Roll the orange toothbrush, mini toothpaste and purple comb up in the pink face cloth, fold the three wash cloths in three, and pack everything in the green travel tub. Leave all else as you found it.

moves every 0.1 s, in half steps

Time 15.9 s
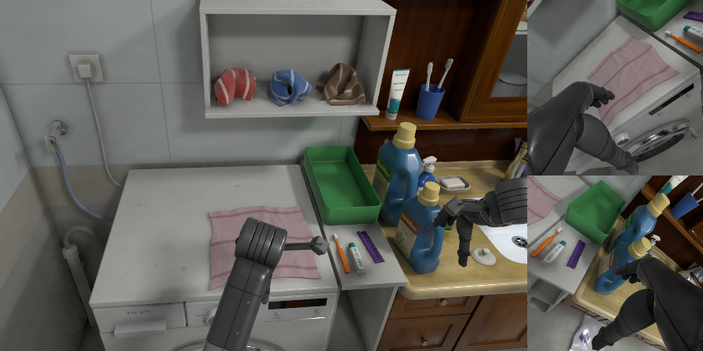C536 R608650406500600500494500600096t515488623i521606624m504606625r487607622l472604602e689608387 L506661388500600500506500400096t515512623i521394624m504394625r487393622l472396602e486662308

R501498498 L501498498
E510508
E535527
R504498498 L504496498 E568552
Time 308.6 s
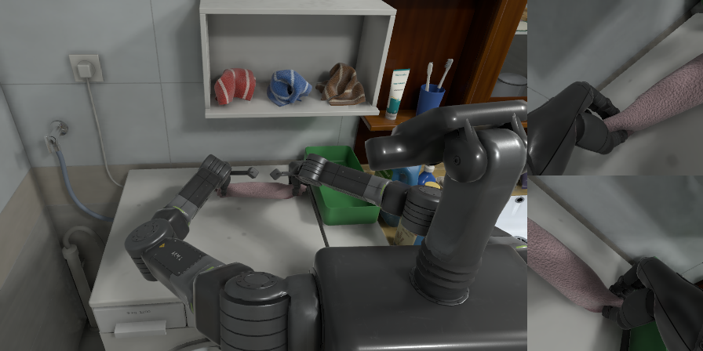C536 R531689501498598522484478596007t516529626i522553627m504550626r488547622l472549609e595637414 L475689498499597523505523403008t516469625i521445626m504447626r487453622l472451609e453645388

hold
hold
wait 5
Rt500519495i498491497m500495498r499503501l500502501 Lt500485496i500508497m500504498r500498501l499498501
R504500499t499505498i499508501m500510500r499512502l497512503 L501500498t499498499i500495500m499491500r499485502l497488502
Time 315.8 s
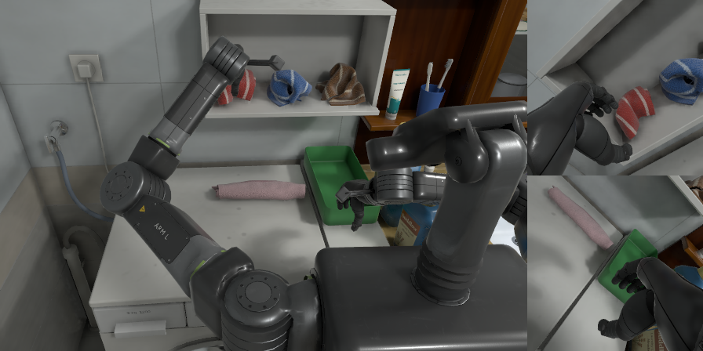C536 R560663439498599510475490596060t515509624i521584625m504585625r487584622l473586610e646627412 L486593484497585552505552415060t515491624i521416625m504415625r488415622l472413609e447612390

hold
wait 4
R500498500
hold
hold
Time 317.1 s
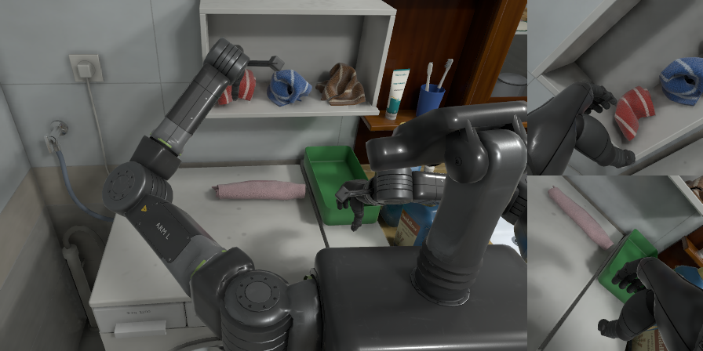C536 R559663439498600510475490596060t515509624i521584625m504585625r487584622l473586610e646627413 L486594487497585552505552415086t515504624i521402626m504403625r488403622l472402606e448612391

L505520528i500489499m500488500
L506522533t500506499
L507524535r500498500l500498499
L506522534
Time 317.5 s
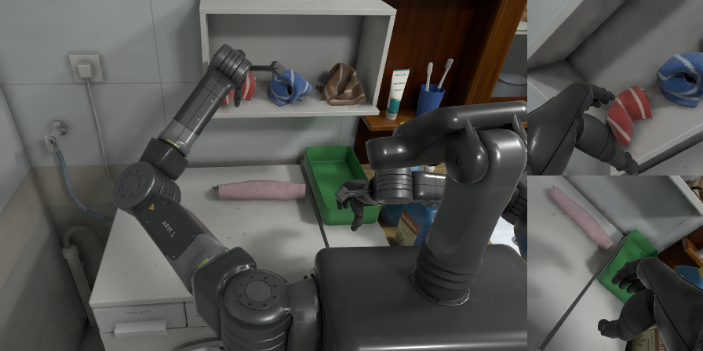C536 R559663439498600510475490596060t515509624i521584625m504585625r487584622l473586610e646627413 L486600494497585552505552415096t515512623i521396625m504394625r488393621l472396603e451614394

L505520536
L505518538
L504514540
L502508542e525492517
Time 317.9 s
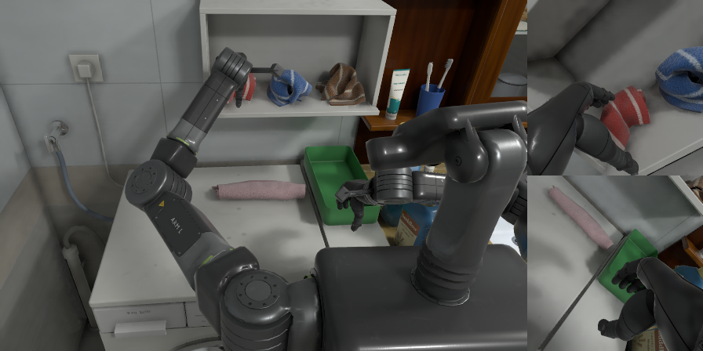C536 R559663439498600510475490596060t515509624i521584625m504585625r487584622l473586610e646627413 L487604503497586552505552415096t515512623i521396625m504394625r488393621l472396602e456615397

L501504544
L501502544
L502502542
L502502542
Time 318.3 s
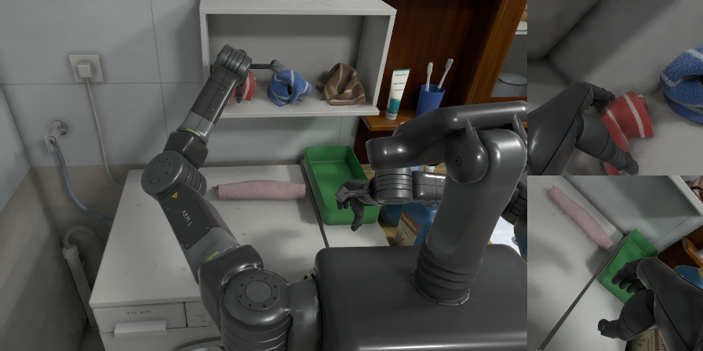C536 R560663439498600510475490596060t515509624i521584625m504585625r487584622l473586610e646627413 L486605513497586552505552415096t515512623i521396625m504394625r488393621l472396602e462613401

L502504542
L500504539500500500500
L500508531496500499500
L500512523490500499500
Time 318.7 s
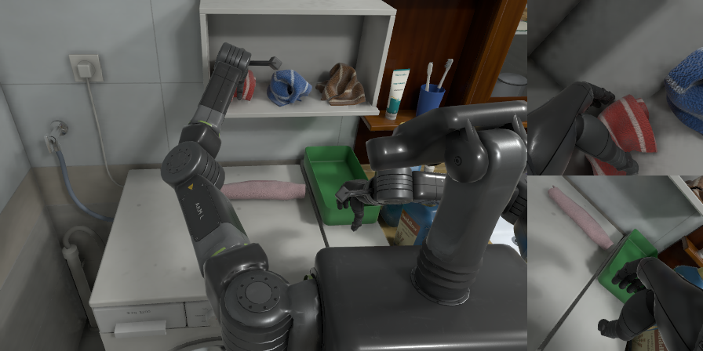C536 R560663439498600510475490596060t515509624i521584625m504585625r487584622l473586610e646627413 L486607521497587549505549413096t515512623i521396625m504394625r488393621l472396602e471610405

L500516515484500500500
L501516511484500500500
L502516507485500500500
L501512504487500501500
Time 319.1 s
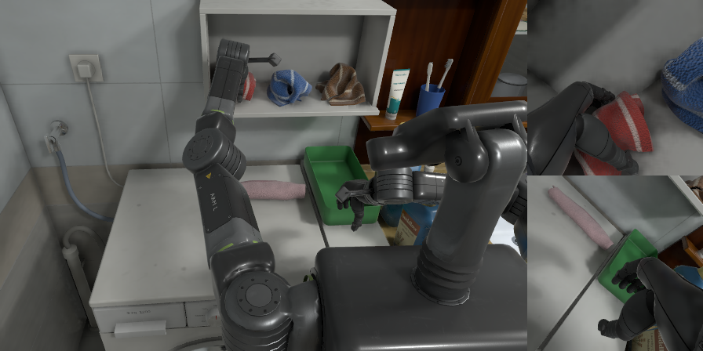C536 R560663439498600510475490596060t515509624i521584625m504585625r487584622l473586610e646627413 L486612523498592539505539408096t515512623i521396625m504394625r488393621l472396602e481604408

L500508500490500499500
L501504498
L501500496498498499500
L501500496
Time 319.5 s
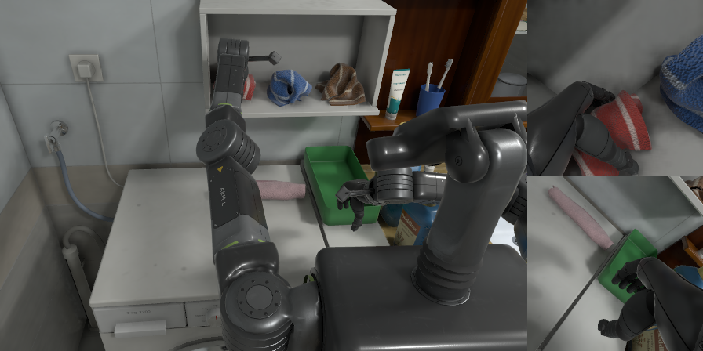C536 R560663439498600510475490596060t515509624i521584625m504585625r487584622l473586610e646627413 L486613524498594535506535407096t515512623i521396625m504394625r488393621l472396602e488599409

hold
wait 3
L499498496
L497500495
hold
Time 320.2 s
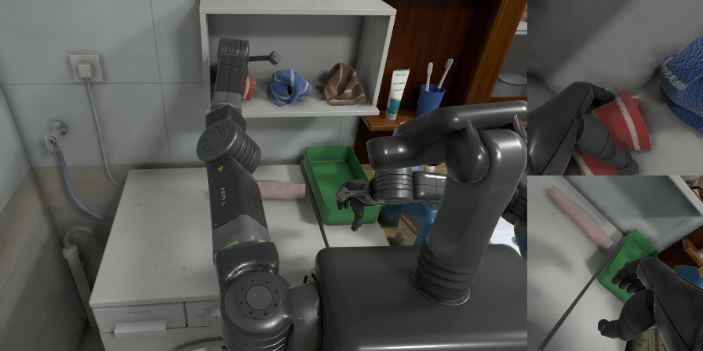C536 R560663439497600510475490596060t515509624i521584625m504585625r487584622l473586610e646627413 L486613524498594535506535407096t515512623i521396625m504394625r488393621l472396602e488599409

hold
L501500496
hold
L501500496t499496501i500505501m500505500r500505500l500503502
Li500505501
Li500504500m500505500r500505500l500503502
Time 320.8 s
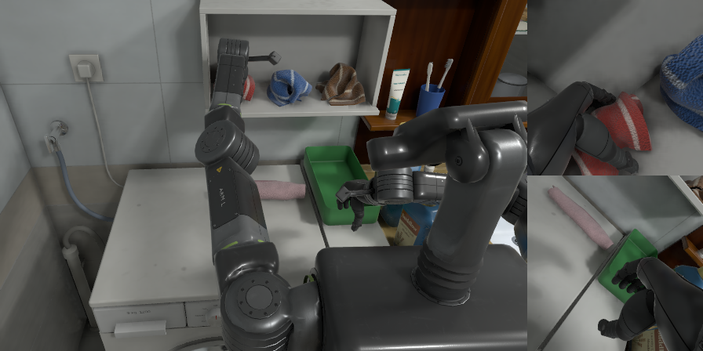C536 R560663439498600510475490596060t515509624i521584625m504585625r487584622l473586610e646627413 L486613523498594535506535406096t515510624i521402627m504397625r488397622l472398604e487600409

Lt500493501i500499499m500505500r500505500l500504502
Lt500493500m500505500r500505500
Li500495498m500505500r500505500l500504502
Lt500494500i501491498m500505500r500505500l500505502
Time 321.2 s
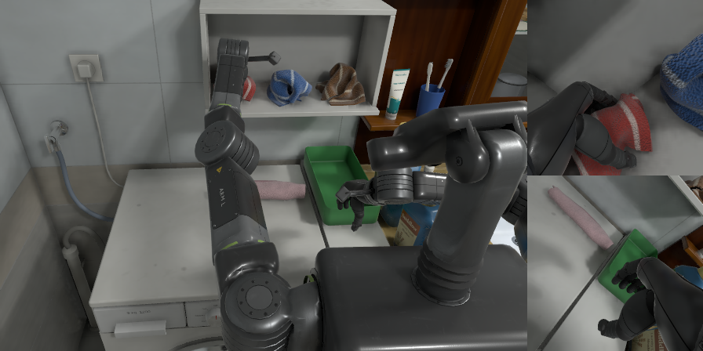C536 R560663439498600510475490596060t515509624i521584625m504585625r487584622l473586610e646627413 L486613523498594535506535406085t515504624i520405627m504403625r488403621l472403606e487600409

Lt500493500m500505500r500505500l500505502
Lt500492500m500505500r500505500
Lt500493500m500505500r500505500l500504501
Lt500493500i500498499m500505500r500505500l500508501
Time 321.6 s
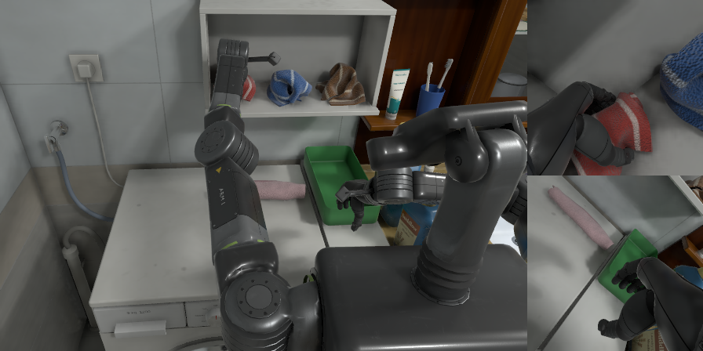C536 R560663439498600510475490596060t515509624i521584625m504585625r487584622l473586610e646627413 L486613524498594535506535407078t515496624i521398625m504409625r488408621l473409608e487600409

Lt500494500m500505500r500505500
Lt500494500m500505500r500505500l500506500
Lt500495500m500505500r500505500l500505500
Lt500495500m500505500r500505500l500505500
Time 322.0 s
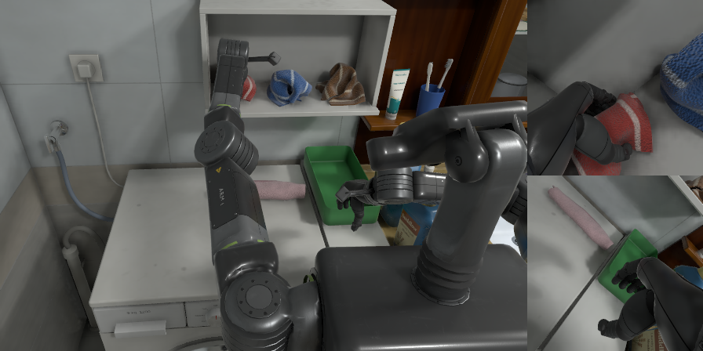C536 R560663439498600510475490596060t515509624i521584625m504585625r487584622l473586610e646627413 L486613524498594535506535407067t515489624i521401626m504414625r488414621l473418609e487600409

Lm500505500r500505500l500506500
Lt500496500m500505500r500505500l500506500
Lm500505500r500505500l500505500
Lt500497501m500505500r500505500l500505500
